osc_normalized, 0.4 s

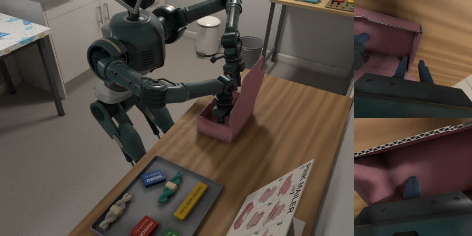R 489 -63 815, 0 0 -100, 0 100 0, 0. L 473 114 912, 26 0 -96, 0 100 0, 30. Base. Camera 872 -1025 1682, -41 66 -63, 85 53 0

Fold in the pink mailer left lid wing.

[0.000, 0.000, 0.000, 0.000, 0.000, 0.000, 1.00, 0.097, 0.244, 0.179, -0.116, 0.130, -0.015, 1.00, 0.000, 0.000, 0.000]
